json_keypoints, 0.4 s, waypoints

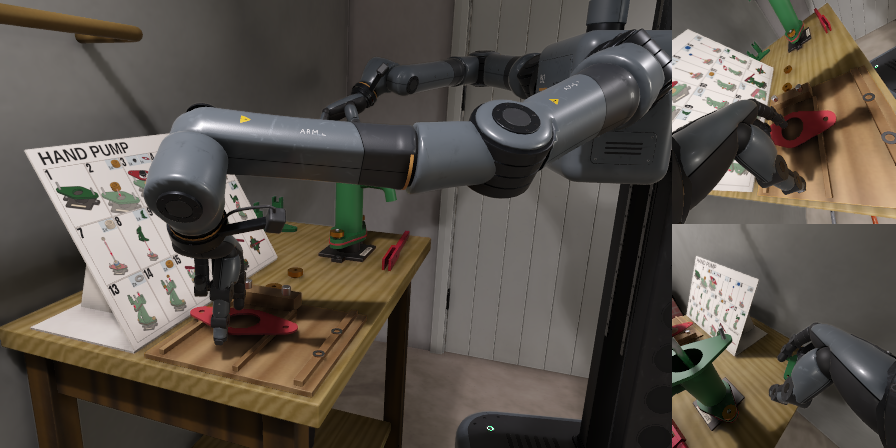R 550 -146 204, -6 49 -87, 99 12 0, 23, tips 16 19 124, 26 73 125, 6 44 75, -13 40 66. L 616 441 41, 0 1 -100, -21 98 1, 55, tips 17 2 124, 28 -94 125, 6 -44 75, -13 -40 67. Base. Camera 397 1016 326, 13 -96 -26, -99 -14 1
{"right": {"points": [557.5, -205.0, 308.3, 528.7, -148.6, 204.1, 571.0, -143.3, 204.0], "thumb": [16.5, 19.3, 123.6], "index": [25.9, 73.4, 124.6], "middle": [5.6, 43.6, 74.9], "ring": [-13.1, 40.4, 66.4]}, "left": {"points": [615.8, 439.7, 160.5, 608.3, 477.2, 40.8, 623.7, 404.0, 40.3], "thumb": [16.7, 2.1, 123.6], "index": [27.9, -94.5, 125.0], "middle": [5.6, -44.0, 74.5], "ring": [-13.1, -40.4, 66.5]}, "base": [0.0, 0.0, 0.000]}

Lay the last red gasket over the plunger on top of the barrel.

{"right": {"points": [558.2, -205.9, 307.1, 528.8, -149.7, 203.0, 571.4, -144.1, 202.9], "thumb": [16.6, 19.4, 123.6], "index": [26.1, 73.9, 124.8], "middle": [5.6, 43.4, 74.2], "ring": [-13.4, 40.8, 66.2]}, "left": {"points": [616.9, 394.5, 163.0, 609.3, 431.6, 43.2, 624.8, 358.5, 42.8], "thumb": [16.9, 2.1, 123.6], "index": [27.6, -94.7, 124.9], "middle": [5.6, -44.0, 74.6], "ring": [-13.1, -40.4, 66.6]}}
